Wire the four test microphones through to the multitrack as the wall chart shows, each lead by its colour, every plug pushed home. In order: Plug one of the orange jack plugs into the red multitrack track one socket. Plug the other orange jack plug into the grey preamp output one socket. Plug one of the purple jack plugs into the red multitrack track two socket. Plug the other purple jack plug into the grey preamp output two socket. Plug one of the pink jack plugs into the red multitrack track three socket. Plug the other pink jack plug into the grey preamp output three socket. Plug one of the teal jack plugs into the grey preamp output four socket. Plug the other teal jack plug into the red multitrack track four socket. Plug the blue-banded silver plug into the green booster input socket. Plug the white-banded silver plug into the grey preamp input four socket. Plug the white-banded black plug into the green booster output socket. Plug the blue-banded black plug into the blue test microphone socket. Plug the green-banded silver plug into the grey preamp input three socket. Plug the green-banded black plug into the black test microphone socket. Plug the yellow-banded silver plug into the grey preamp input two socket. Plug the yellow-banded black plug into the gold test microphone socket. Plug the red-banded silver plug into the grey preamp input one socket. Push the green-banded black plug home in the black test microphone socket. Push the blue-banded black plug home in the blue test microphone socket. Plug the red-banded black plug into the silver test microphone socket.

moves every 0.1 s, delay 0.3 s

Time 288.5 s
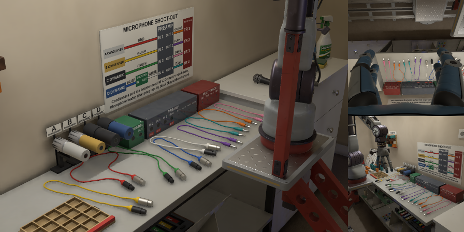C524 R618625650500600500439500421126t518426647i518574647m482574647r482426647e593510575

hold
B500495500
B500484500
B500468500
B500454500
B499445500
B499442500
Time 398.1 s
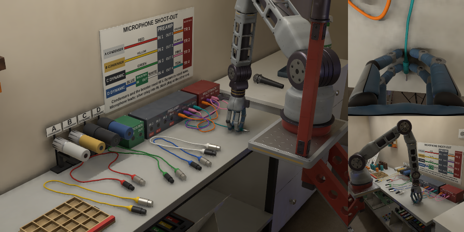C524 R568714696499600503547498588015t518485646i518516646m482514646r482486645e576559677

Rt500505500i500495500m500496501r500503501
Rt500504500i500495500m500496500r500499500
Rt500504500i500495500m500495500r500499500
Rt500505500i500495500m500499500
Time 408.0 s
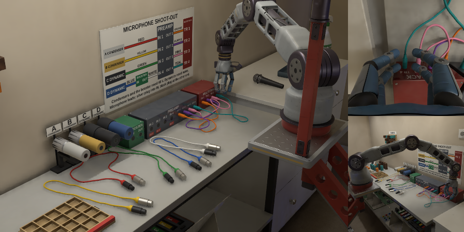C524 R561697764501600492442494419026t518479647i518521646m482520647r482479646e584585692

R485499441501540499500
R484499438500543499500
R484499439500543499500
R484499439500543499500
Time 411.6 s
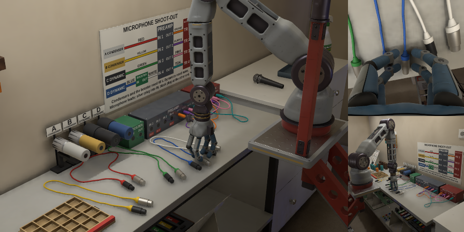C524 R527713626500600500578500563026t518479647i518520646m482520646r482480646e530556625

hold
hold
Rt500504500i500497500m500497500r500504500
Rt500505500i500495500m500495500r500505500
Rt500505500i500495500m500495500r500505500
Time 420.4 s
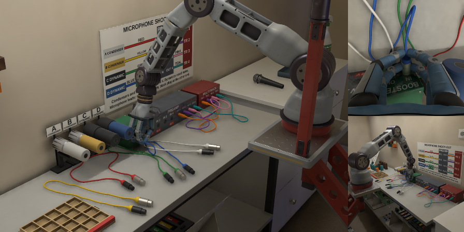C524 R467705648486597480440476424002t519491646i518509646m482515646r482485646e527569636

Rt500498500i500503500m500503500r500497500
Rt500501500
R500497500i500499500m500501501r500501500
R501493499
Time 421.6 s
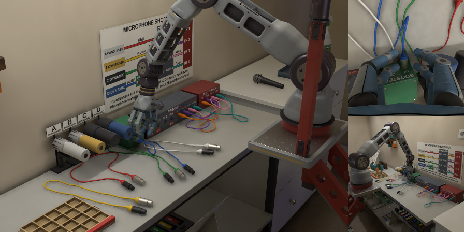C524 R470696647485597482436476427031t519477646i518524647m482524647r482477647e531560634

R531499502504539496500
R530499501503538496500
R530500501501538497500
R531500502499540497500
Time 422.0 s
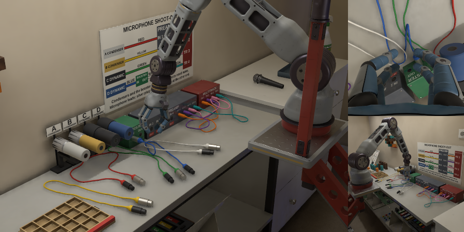C524 R482693648482598493408481465031t519477646i518524647m482524647r482477647e536551631

R534500503498544497500
R537500503497548497500
R539500503496551497500
R541500503495552497500
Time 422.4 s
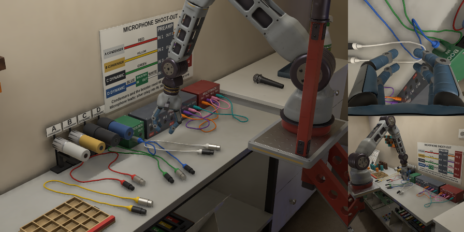C524 R496693649487599504404486526031t519477646i518524647m482524647r482477647e541545629

R541500504495552497500
R540499504496552497500
R540500504496552497500
R538501503496550498500
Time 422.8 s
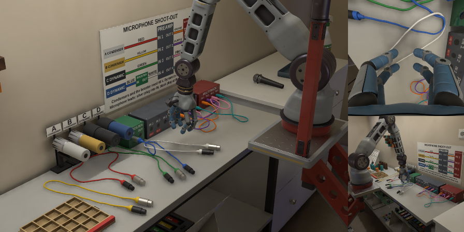C524 R511693650493600505438492578031t519477646i518524647m482524647r482477647e545542631

R533503503497542498500
R526506502499533499500
R517509501499521499500
R508510501500510499500
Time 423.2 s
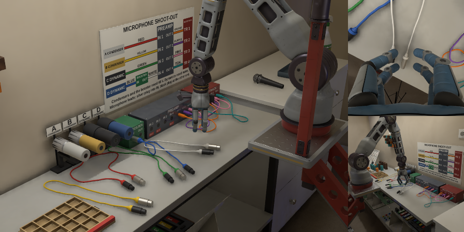C524 R530693652499600501516500599031t519477646i518524647m482524647r482477647e552540637

R503509500500504500500
R501507500500501500500
R500504500
hold
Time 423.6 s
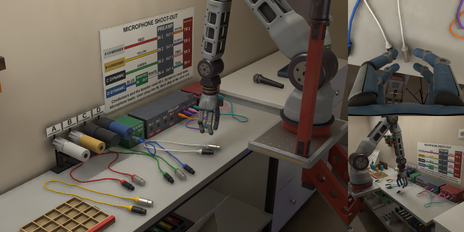C524 R536696653500600500540500591031t519477646i518524647m482524647r482477647e552542640

hold
hold
R499507500500496500500i500499500m500498499r500501500
R499514499500493500500t500506499i500491498m500489497r500510498
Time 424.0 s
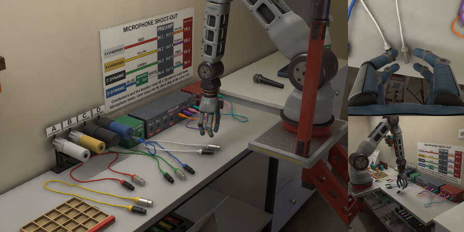C524 R536698653500600500541500591031t519477646i518524647m482524647r482477647e550543641

R498523498500491500500t500501500i500499500m500498500r500501500
R498527498500490500500t500504499i500494498m500494498r500506498
R499528499500493500500t500499501i500503501m500503501r500497501
R500523500i500502501m500503501
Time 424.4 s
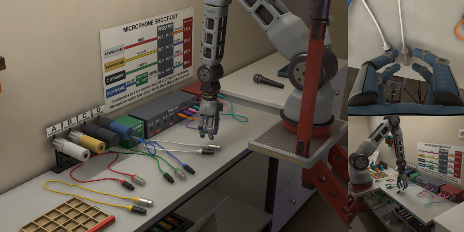C524 R535702652500600500535500594024t519480646i518519646m482519645r482481646e549546642

R500515500t500498501
R500508500
hold
hold
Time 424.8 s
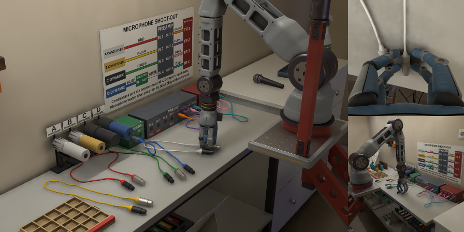C524 R535713652500600500528500596026t519479647i518521646m482520646r482480646e542555647

hold
R500500500500499500500t500502500i500498500m500498500r500502500
Rt500505500i500495500m500495500r500505500
Rt500505500i500495500m500495500r500505500
Rt500505500i500495500m500495500r500505500
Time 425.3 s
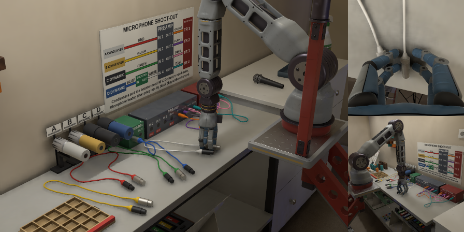C524 R535714652500600500528500596027t519479647i518521647m482521647r482479647e541557647

Rt500505500i500495500m500498500r500502500
Rt500505500i500495500m500500499r500501500
Rt500505500i500495500
Rt500506500i500495500
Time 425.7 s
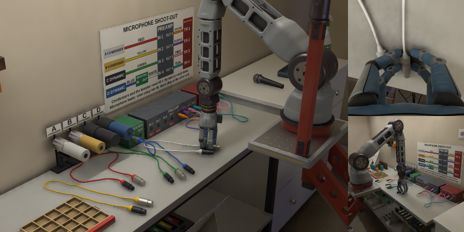C524 R535714652500600500527500596016t519484647i518516647m482517647r482483647e541557647

Rt500506500i500495500
Rt500504498i500494497m500494498r500508497
Rt500513493i500480490m500481493r500521491
Rt500521488i500469482m500470486r500531484
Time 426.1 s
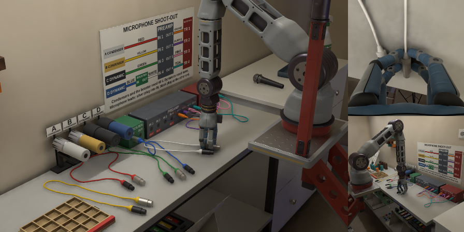C524 R535714652500600500527500596005t519490647i518511647m482518646r482483647e541557647

Rt500523487i500467480m500467483r500533482
hold
hold
R500494500m500468484
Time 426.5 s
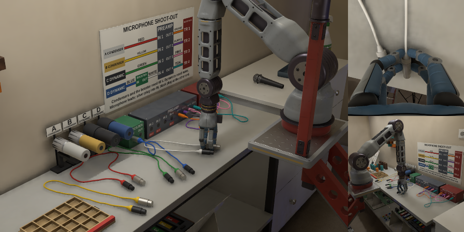C524 R535714652500600500527500596002t519492646i518510646m482516646r482486646e541557647

R500487500
R500478500
R500471501500499500500
R498467503500494500500
R496467507500486500500
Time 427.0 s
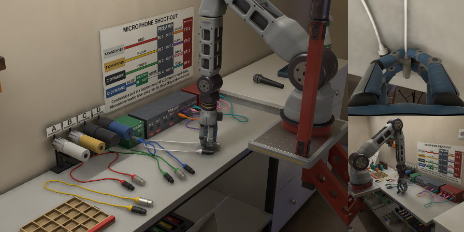C524 R535709652500600500527500596002t519492646i518510646m482516646r482486646e544553645

R493473513500473500500
R490479518499462500500
R488489523499453500500
R487496525500448500500
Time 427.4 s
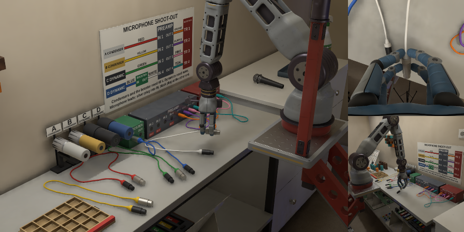C524 R533696655500600500506500600002t519492646i518510646m482516646r482486646e552542641

R486500526500446500500
R486500526500445500500
R486500526500445501500
R486500525500445501500
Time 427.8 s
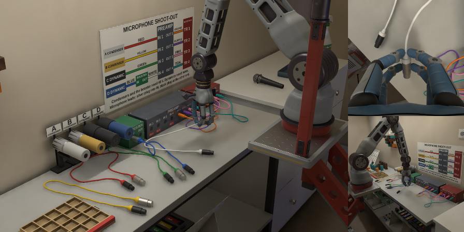C524 R529693663500600500447500585002t519492646i518510646m482516646r482486646e554541642

R486500526500445500500
R486501526500445500500
R486501526500445500500
R487501524500447500500
